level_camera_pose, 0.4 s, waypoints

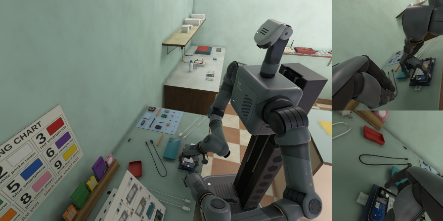R 103 819 605, 0 100 2, -89 0 46, 48, tips 17 3 123, 28 90 125, 6 44 75, -13 41 67. L 99 706 409, -10 90 42, 39 43 -82, 0, tips 16 -41 123, 24 -52 125, 6 -51 124, -13 -52 121. Base. Camera 1687, -2 60 80, 100 3 0
R526705401500600502411500546048t500500500i500500500m500500500r500500500 L525676352490590542539543418000t500500500i500500500m500500500r500500500 B500500500

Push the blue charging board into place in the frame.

R526705400501600502411500545023t500519485i499484484m500500501r501500500 Lt500497499i500502499m500501500
